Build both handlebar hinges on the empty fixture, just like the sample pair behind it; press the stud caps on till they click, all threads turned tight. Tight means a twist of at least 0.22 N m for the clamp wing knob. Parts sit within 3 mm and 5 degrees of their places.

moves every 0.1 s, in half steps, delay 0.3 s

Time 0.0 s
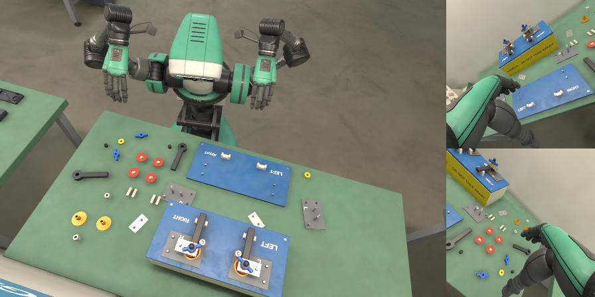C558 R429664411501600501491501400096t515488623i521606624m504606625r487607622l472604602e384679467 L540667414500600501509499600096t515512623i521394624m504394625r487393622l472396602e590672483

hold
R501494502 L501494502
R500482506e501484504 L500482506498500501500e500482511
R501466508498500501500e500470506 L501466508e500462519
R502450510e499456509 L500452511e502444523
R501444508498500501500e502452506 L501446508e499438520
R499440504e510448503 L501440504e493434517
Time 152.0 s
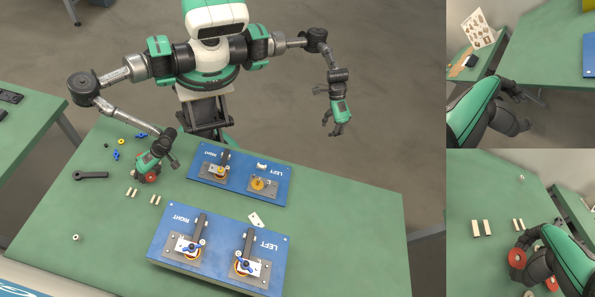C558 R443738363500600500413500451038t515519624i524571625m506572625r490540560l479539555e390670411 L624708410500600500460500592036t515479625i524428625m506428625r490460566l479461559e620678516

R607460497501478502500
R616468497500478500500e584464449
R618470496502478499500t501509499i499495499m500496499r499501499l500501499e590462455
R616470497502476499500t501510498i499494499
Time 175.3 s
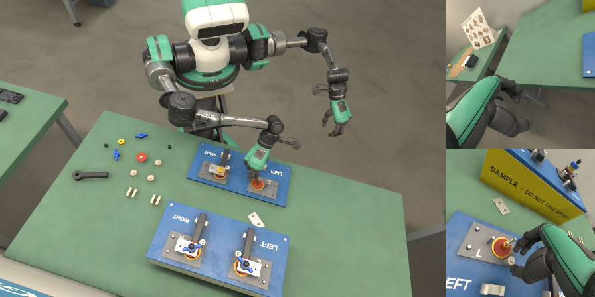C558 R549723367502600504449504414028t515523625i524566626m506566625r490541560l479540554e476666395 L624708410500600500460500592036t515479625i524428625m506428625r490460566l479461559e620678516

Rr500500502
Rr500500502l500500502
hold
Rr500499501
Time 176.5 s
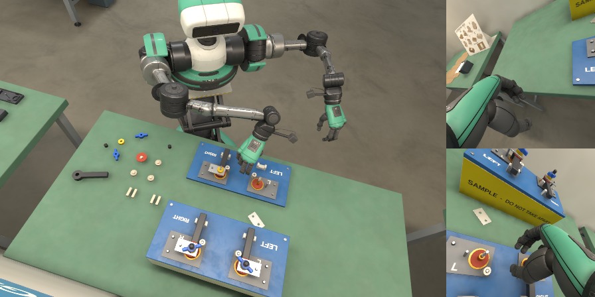C558 R532713363499600500441500419029t515525625i524569626m506568625r490540566l479539560e459662400 L611708400499600500468500595036t515479625i524428625m506428625r490460566l479461559e614678504

B482470422
B482470422
B482470426
B484473432
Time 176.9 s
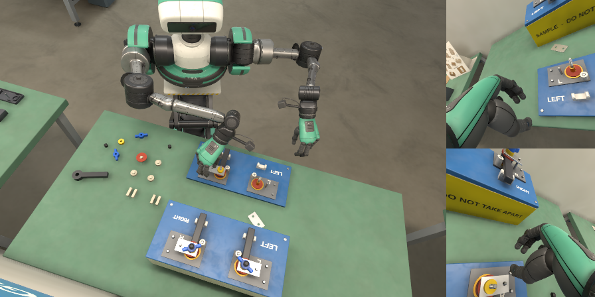C558 R491713361500600500426500433029t515525625i524569626m506568625r490540566l479539560e427662412 L577708381500600500488500599036t515479625i524428625m506428625r490460566l479461559e601678481

B487476441
B490481451
B492486464
B495491478
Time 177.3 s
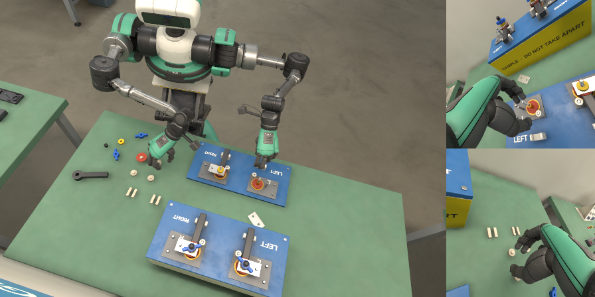C558 R450713367500600500414500450029t515525625i524569626m506568625r490540566l479539560e400662430 L538707369500600500509500600036t515479625i524428625m506428625r490460566l479461559e584678462

hold
hold
hold
hold
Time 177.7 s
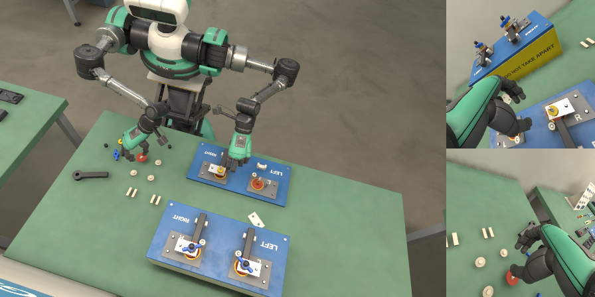C558 R434713373500600500409500458029t515525625i524569626m506568625r490540566l479539560e391662437 L521707367500600500518500598036t515479625i524428625m506428625r490460566l479461559e576678457

hold
R481488513500498500500e476482509 L475502513500498500500t500501500i500499500m500499500
R465476526500496500500e454458519 L449510525500494500500t500506500i500493500m500493500
R441460538500492500500e431438531 L419516540500490500500t500509500i500491500m500490500e497494491
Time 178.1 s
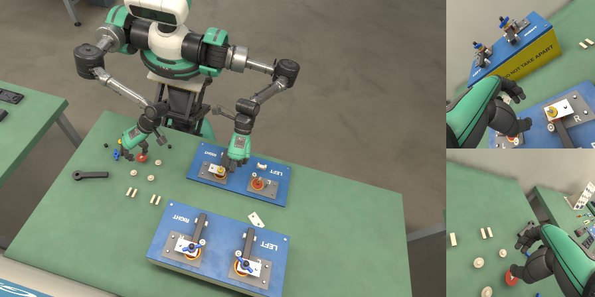C558 R434713372500600500409500458029t515525625i524569626m506568625r490540566l479539560e391662437 L521708366500600500518500598036t515479625i524428625m506428625r490460566l479461559e577678457

R424452549500490500500e412440544 L399520549500488500500
R414446556500488500500e410434558 L386520554502488499500
R411442560502488499500e409444567 L382522555502488499500
R411442560503488501500 L382524557500486500500
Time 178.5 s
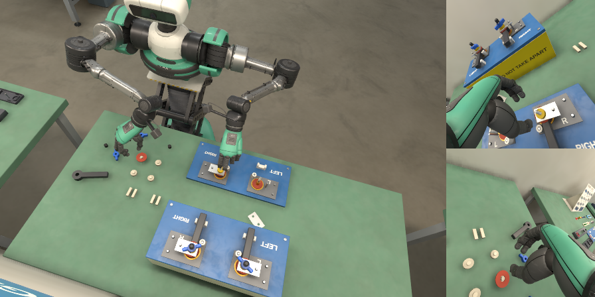C558 R426707378500600500411500454029t515525625i524569626m506568625r490540566l479539560e378652443 L510710373499600500513500599050t515485625i524420625m506420625r490460566l479461559e575676453

R411440560503488501500 L382524557500486500500
R411440560502488499500 L381524558502486499500
R411440560502490499500 L381524558503486501500
R409442560501490502500 L382522557501486502500e379460407
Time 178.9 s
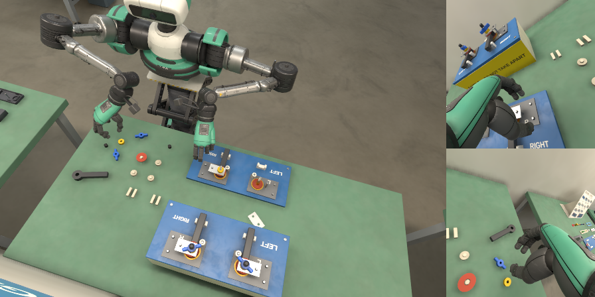C558 R407696391500600499416500446029t515525625i524569626m506568625r490540566l479539560e358643458 L485715385500600499503501600054t515488625i524419625m506418625r490460566l479461559e566668436

R411442560501488502500 L382522557500486500500e364466413
R411442560501488502500 L382524557500488500500e350478426
R409448560503488501500 L382526557502488499500e347490442
R411464560502490499500 L382526557503486501500e343500461
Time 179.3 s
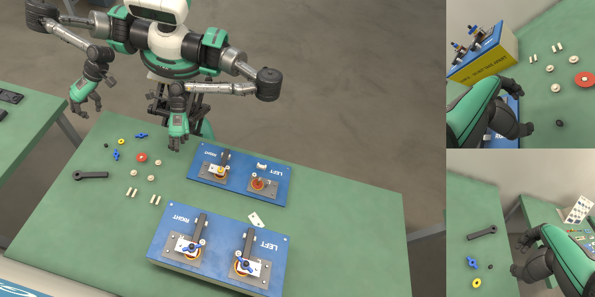C558 R389684403500600499420500439029t515525625i524569626m506568625r490540566l479539560e343644477 L461720397500600500493500600054t515488625i524419625m506418625r490460566l479461559e541660417

R418488555502490499500 L386530556501486502500e347514476
R442518540500492500500 L407540548500488500500e373520490
R471536521501494502500 L432546535500492500500
R491528505501496502500 L464536517
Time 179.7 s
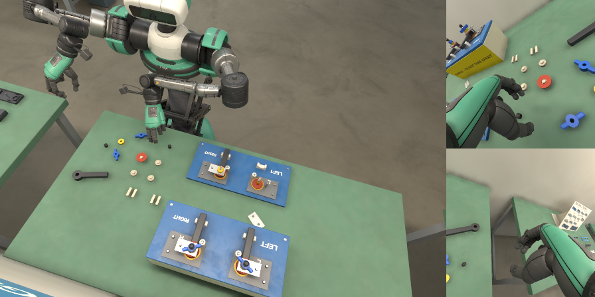C558 R371675416501600500426500433029t515525625i524569626m506568625r490540566l479539560e332651496 L437726409500600500483500599054t515488625i524419625m506418625r490460566l479461559e508660408

L489526506501498502500
L500510500
hold
hold
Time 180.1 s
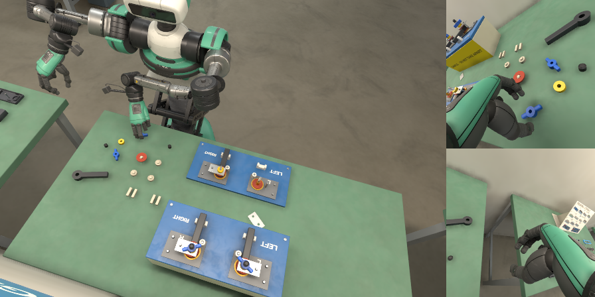C558 R364680420500600500429500430029t515525625i524569626m506568625r490540566l479539560e330656501 L425734415501600500478501598054t515488625i524419625m506418625r490460566l479461559e495664408

hold
hold
hold
L502514499t500494500i500505500m500505500
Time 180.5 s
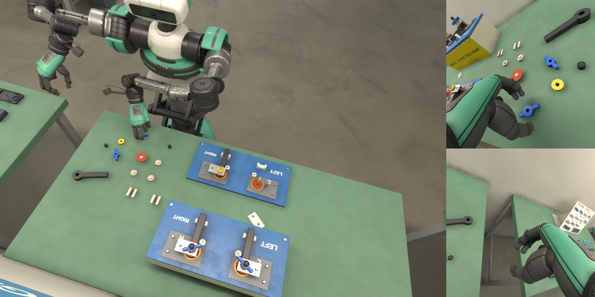C558 R365680420500600500429500430029t515525625i524569626m506568625r490540566l479539560e330656501 L425735415500600500477500597054t515488625i524419625m506418625r490460566l479461559e495664408

L502528499500502500500
L504534499t500494500i500505500m500505500
L504528499t500496500i500505500m500505500
L502516499t500496500i500505500m500505500
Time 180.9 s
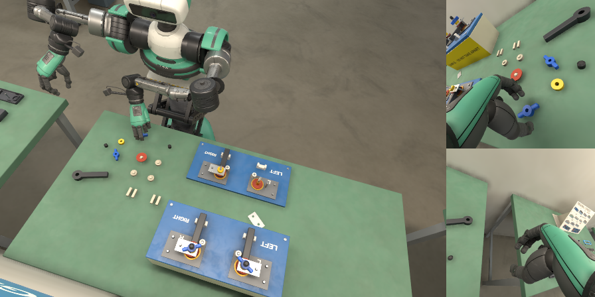C558 R365680420500600500429500430029t515525625i524569626m506568625r490540566l479539560e330656501 L425737415500600500478500598047t515484625i524422625m506422625r490460566l479461559e495666408

Lt500496500i500504500m500505500
Lt500495500i500504500m500505500
Lt500495500i500504500m500505500
Lt499495500i500504500m500505500
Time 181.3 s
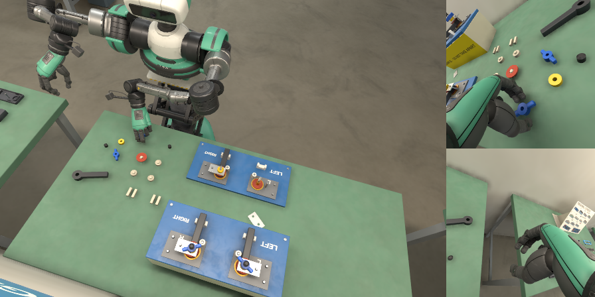C558 R365680420500600500429500430029t515525625i524569626m506568625r490540566l479539560e330656501 L425741415500600500478500598036t515479625i524428625m506428625r490460566l479461559e495668407

Lt499495500i500504500m500505500
Lt500495500i500504500m500505500
Lt500495500i500504500m500505500
Lt500495500i500504500m500505500
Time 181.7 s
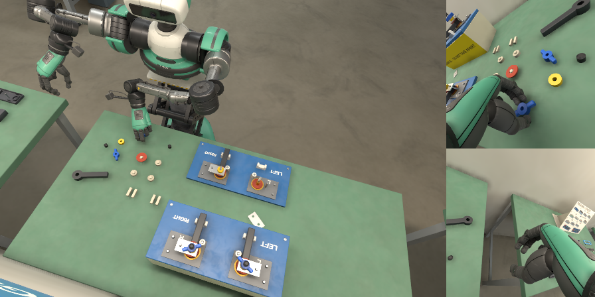C558 R365680420500600500429500430029t515525625i524569626m506568625r490540566l479539560e330656501 L425741415500600500478500598024t515473625i524433625m506434625r490460566l479461559e495668407

Lt500500499i500504500m500500499
Lt500500499m500500499
Lt501491498i500502499m500504498r500500499
Lt501485497i499503499m500507498r500500497l500500498
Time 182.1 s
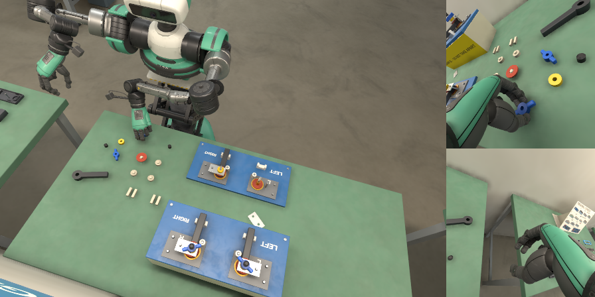C558 R365680420500600500429500430029t515525625i524569626m506568625r490540566l479539560e330656501 L425741415500600500478500598018t515471625i524437626m506437626r490460566l479461559e495668407

Ll501500497
L501498502t501488497i499504499r500500497
L500488500m499507498r500500497l501499497
L504474499500498500500i499505498r500500497
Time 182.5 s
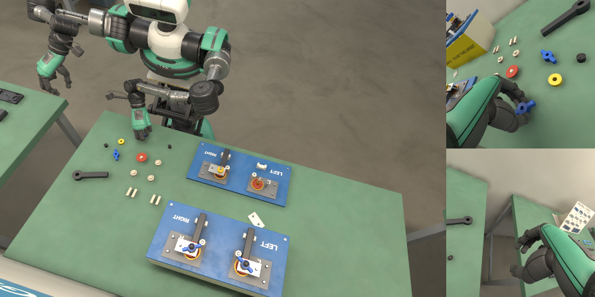C558 R365680420500600500429500430029t515525625i524569626m506568625r490540566l479539560e330656501 L425741415500600500478500598016t515469625i524437625m507437626r490460564l479461557e495668407

L526458489500492500500r500500497l500500498
L551450475500484500500m500507497r500500497l500500498e552472498
L578454461500478500500e572456504
L594462453500476500500t500487496i499506499m500508497r500499497l500499498e587452511
